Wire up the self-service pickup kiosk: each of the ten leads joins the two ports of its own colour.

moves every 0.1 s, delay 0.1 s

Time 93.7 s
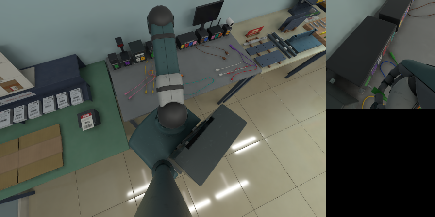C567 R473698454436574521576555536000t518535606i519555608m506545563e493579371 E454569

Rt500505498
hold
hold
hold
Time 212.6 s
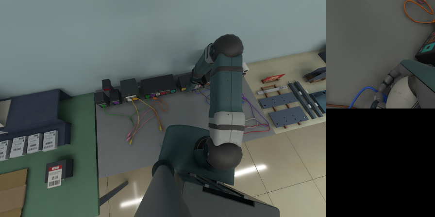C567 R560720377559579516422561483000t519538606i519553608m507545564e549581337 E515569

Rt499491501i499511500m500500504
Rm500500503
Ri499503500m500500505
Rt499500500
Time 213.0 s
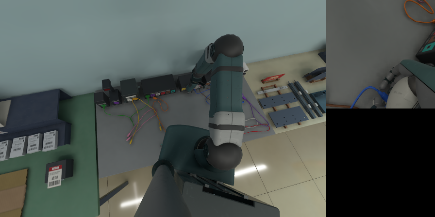C567 R560720377559579516422561483009t518530606i518564608m507544570e549582337 E515569

R499500500
hold
R499499500
R498497499
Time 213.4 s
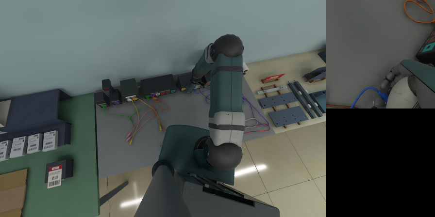C567 R560720377559579516422561484010t517530606i518565608m507544574e549582337 E515569

R496494499500499500500t501500500
R495492498
R494491497500498500500
R493488495500498500500
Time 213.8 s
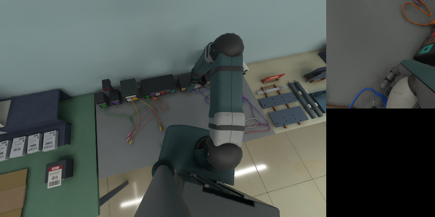C567 R558718377559579516422561483010t518530606i518565608m507544574e548580337 E515569

R492484494500498500500
R492484493
R493485493500499500500
R495488494500498500500
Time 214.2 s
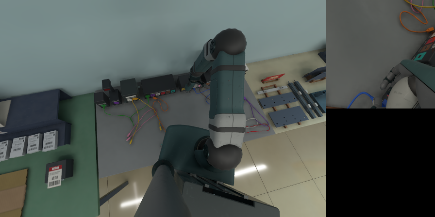C567 R555712374558579518423561481010t518530606i518565608m507544574e546574334 E515569

R496490494
R498494497
hold
hold
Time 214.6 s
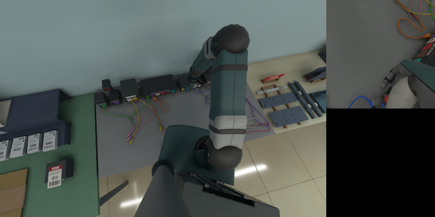C567 R553708372558579519423561480010t518530606i518565608m507544574e544570332 E515569

hold
hold
R494498497501501500500t500497500i500502500
R488496494503503500500
R483495492505505501500
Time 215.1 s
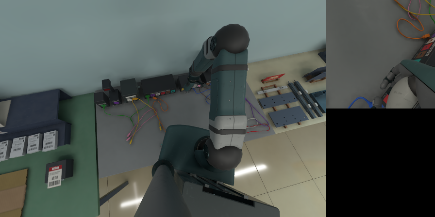C567 R552707372558579519423561481012t518528606i517566608m507544574e544569331 E515569

R480495491506505501500
R476494489508506502500
R473494488509507503500
R478495490507505502500
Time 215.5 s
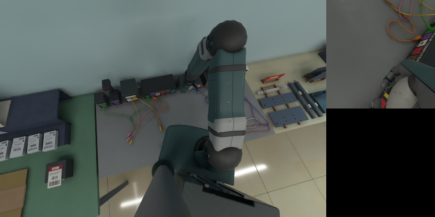C567 R543705368558578522421561494013t518527606i517567608m507544574e539565329 E515569

R486497493504503502500
R491498496502502501500
R491498496502502501500
R482496492505504503500
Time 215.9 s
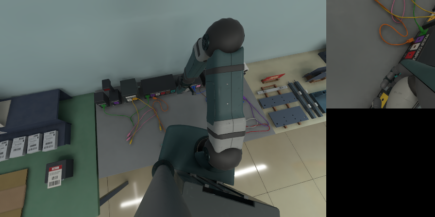C567 R538704365557578524419559501013t518527606i517567608m507544574e535562326 E515569

R474494488507506504500
R474493488507506505500
R477494490506505505500
R481496492505504504500
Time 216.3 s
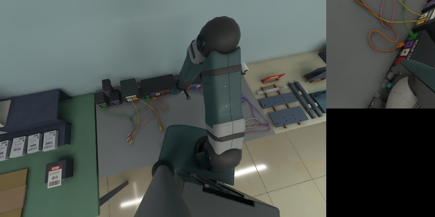C567 R529701361555579527416554512014t518527606i518567608m507544574e530559323 E515569

R484496493504503504500
R490498496
hold
hold
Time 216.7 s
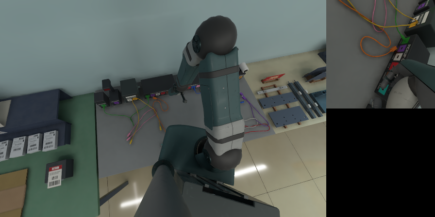C567 R523700359552580529415549517014t518527606i518567608m507544574e527557321 E515569

R500500500
hold
B494500496
B485500488
B473501478
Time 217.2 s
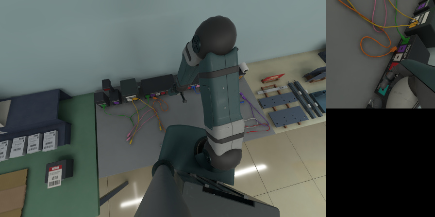C567 R523700359552580529415549517014t518527606i517567608m507544574e526557320 E515569

B463501468
R501499499 B453502462
B445502456
B438503451
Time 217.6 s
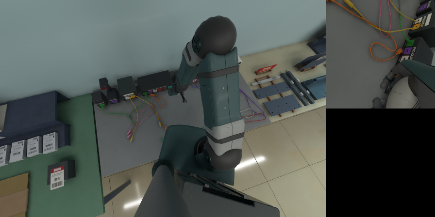C567 R523700359552580529415549517014t518527606i517567608m507544574e526557320 E515569

B433503448
R501500500 B429504445
B428504444
B429504444
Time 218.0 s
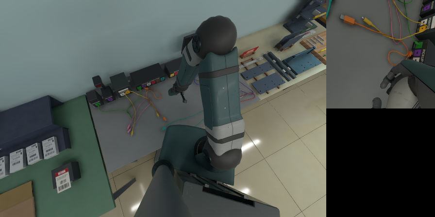C567 R523700359552580529415549517014t518527606i517567608m507544574e527557321 E515569

R500500500 B432504448
B437503452
B443503457
B450502462
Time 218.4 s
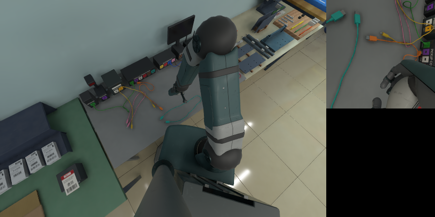C567 R523700359552580529415549517014t518527606i518567608m507544574e527557321 E515569

B459502469
B470501478
R499501501 B481501486
B492501494
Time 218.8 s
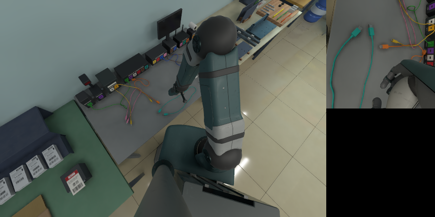C567 R523700359552580529415549517014t518527606i517567608m507544574e527557321 E515569

hold
hold
hold
hold
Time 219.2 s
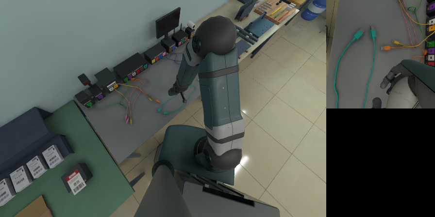C567 R523700359552580529415549517014t518527606i518567608m507544574e527557320 E515569

hold
hold
B501500500
B505500497
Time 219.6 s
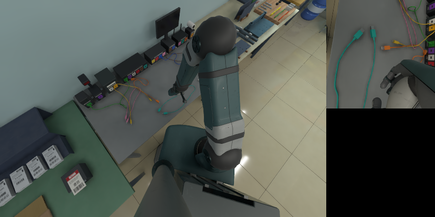C567 R523700359552580529415549517014t518527606i517567608m507544574e527557321 E515569

B512500492
B522500485
B532499477
B541499469
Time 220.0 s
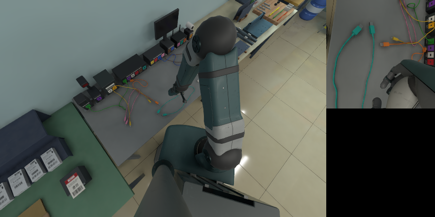C567 R523700359552580529415549517014t518527606i517567608m507544574e527557321 E515569

B549498465
R501500501 B556498462
B562497459
B567497456
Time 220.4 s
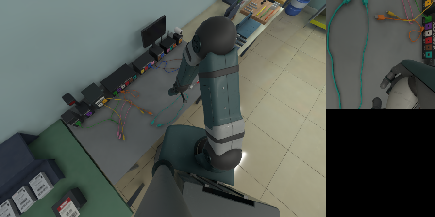C567 R523700359552580529415549517014t518527606i517567608m507544574e527557321 E515569

B571496454
B573496454
B574496454
B574496455
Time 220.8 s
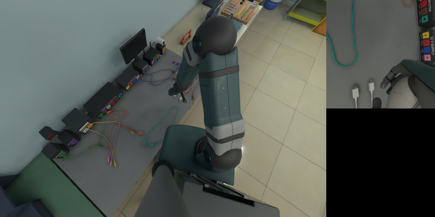C567 R523700359552580529415549517014t518527606i517567608m507544574e529557325 E515569

B571496456
B568497459
B564497462
B559497464
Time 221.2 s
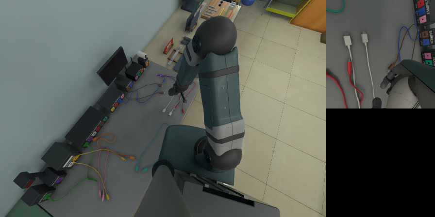C567 R523700359552580529415549517014t518527606i517567608m507544574e527557320 E515569

B553498468
B545498474
B537499479
B528499483
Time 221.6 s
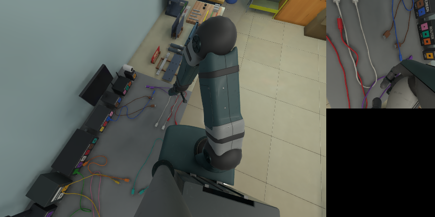C567 R523700359552580529415549517014t518527606i517567608m507544574e526557320 E515569

R499500498 B518499490
B508499494
R500499498
hold
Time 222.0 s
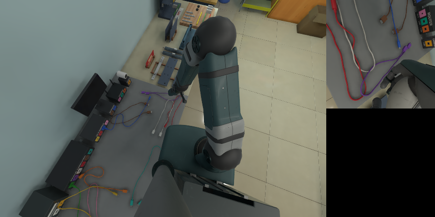C567 R523701359552580529415549517014t518527606i517567608m507544574e526558320 E515569

hold
hold
hold
hold
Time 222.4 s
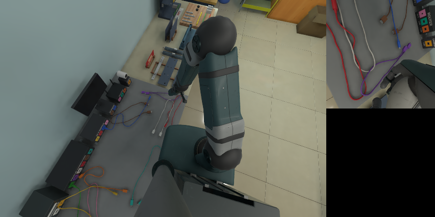C567 R523700359552580529415549517014t518527606i517567608m507544574e527557321 E515569

B500500500
E510500
E531500
E561500
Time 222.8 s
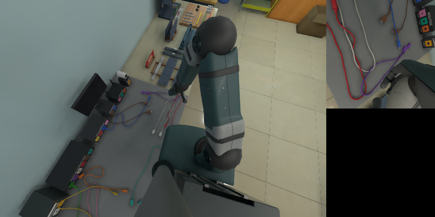C567 R524700359552580528415549518014t518527606i517567608m507544574e527557321 E515569

E593500
E622500
E645500
E660500
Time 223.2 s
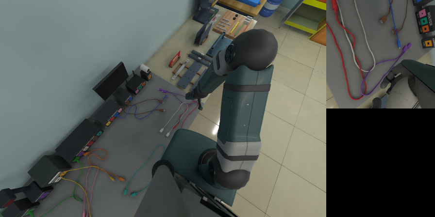C567 R560700344559580511425549543014t518527606i517567608m507544574e551557307 E533569

E668500
E667500
E657500
E638500
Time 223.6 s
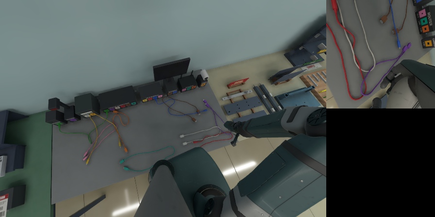C567 R611700281552580471469549581014t518527606i518567608m507544574e580557257 E572569

E612500
E581500
E548500
hold
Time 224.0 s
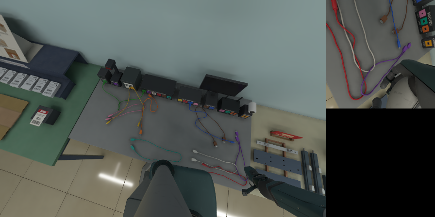C567 R616700218531580449513549586014t518527606i518567608m507544574e577557212 E602569

hold
hold
hold
hold
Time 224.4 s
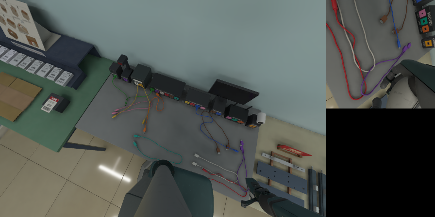C567 R613700208527580447520549585014t518527606i517567608m507544574e575557206 E607569

hold
R501501510502500498500
R502503521504501496500
R503504530506502494500
R504505536507502493500
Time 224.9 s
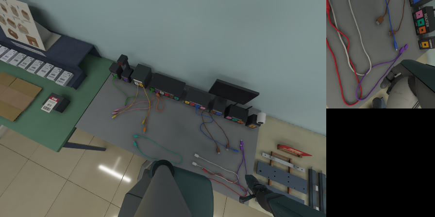C567 R614701214529581449522546586014t518527606i517567608m507544574e575558208 E607569

R505504544509502492500
R505503548510502492500
R503501538509502494500
R502501525506502496500
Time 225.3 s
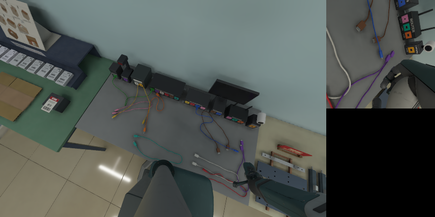C567 R617703231537583458529532590014t518527606i517567608m507544574e575562217 E607569

R501500517504501498500
R501501518504501498500
R503504530508502496500
R504508541511503495500
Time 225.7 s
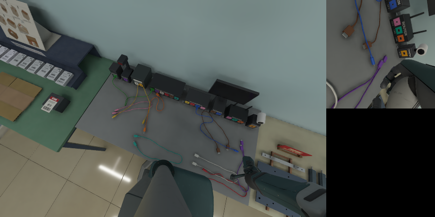C567 R618703239539585464532525591014t518527606i517567608m507544574e574563221 E607569

R504510540511502495500
R503510531509502496500
R501506517
R500504509503501499500
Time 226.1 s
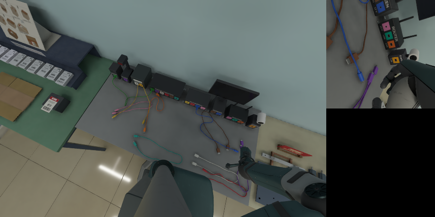C567 R620707253543587474536510593014t518527606i517567608m507544574e574570229 E607569

R500510515505501499500
R502518524507502498500
R502521521506501498500
R501518511
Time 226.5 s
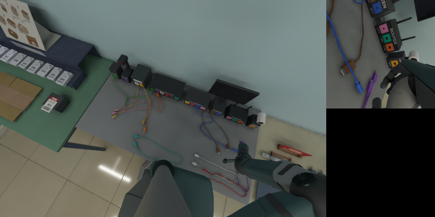C567 R620711259544587479538504592014t518527606i517567608m507544574e576576233 E607569

R500514504502500499500
R499510502
R499506501
hold
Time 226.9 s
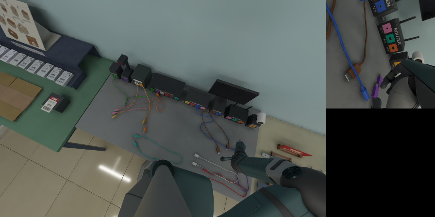C567 R621718262545587482538500592014t518527606i517567608m507544574e577583235 E607569

hold
hold
R500503500
R500505500
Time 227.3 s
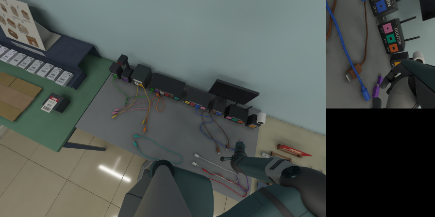C567 R621718262545587482538500592014t518527606i517567608m507544574e577583236 E607569

R500507500
R500508500
R500511500
R500513500
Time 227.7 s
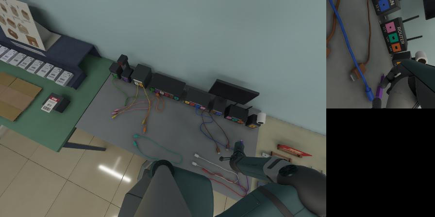C567 R621721262545587482538500592014t518527606i517567608m507544574e578586236 E607569

R500512500
R500510499
R500508500
R500507500
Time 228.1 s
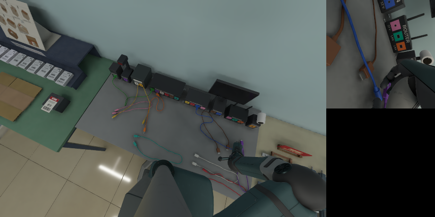C567 R621726262545587482538500592014t518527606i517567608m507544574e579590237 E607569

R499505500
hold
Rt500505500i500495500
hold
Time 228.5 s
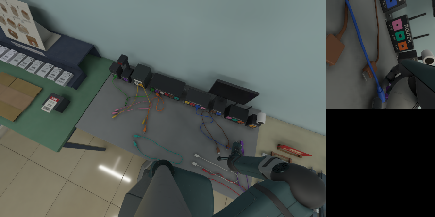C567 R621727262545587482538500592013t517527606i517567607m507544574e579592237 E607569

hold
Ri500496500
R500501499t500501500i500496501
Rt500502500i500496501
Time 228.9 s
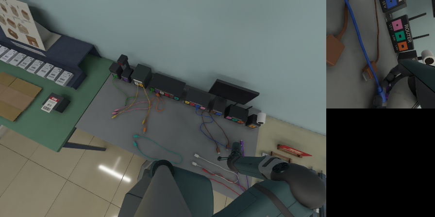C567 R621727263545587482538500592006t517532606i518561607m507544574e579592237 E607569

Rt500503500i500496500
Rt500503500i500495500
Rt500499500i500500501
Rt501502499i501497499m500500499
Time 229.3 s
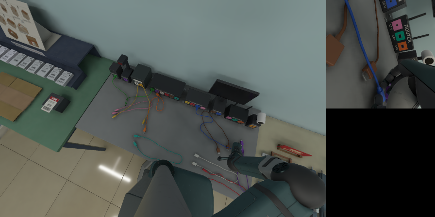C567 R621727263545587482538500592002t517534606i518558607m507544574e579592237 E607569

Rt501506497i501494497m500500497
Rt501509495i501492495
Rm500500497
Rt501509496i502491496m500500497
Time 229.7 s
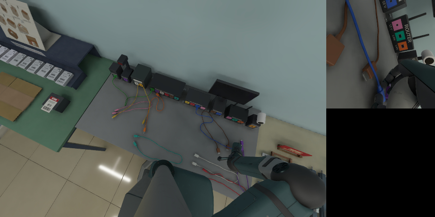C567 R621727262545587482538500592001t518535605i519557607m507544572e579592237 E607569

Rt501508497m500500497
Rm500500497
Rm500500497
R499500499t501510495i501490494m500500497
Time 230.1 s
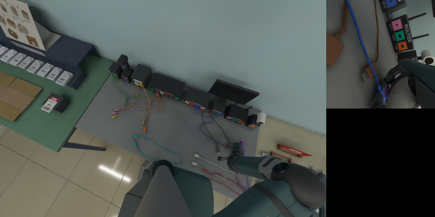C567 R621727263545587482538499592000t518535605i519557607m507544568e579592237 E607569

R499495499t501511494i501488493m500500497
R500487500t501512494m500500497
R499478502498498500500t501508497i499491495
R497472505496495499500t503504500i494496498m500501498
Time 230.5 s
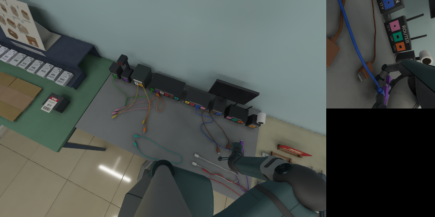C567 R620724262545587482538500593000t516537604i527555607m507544564e579590237 E607569

R492467512493489498500i495495497
R489466517491485497500
R490473515491487497500t502506497
R493483510494491498500t501506497i501494497
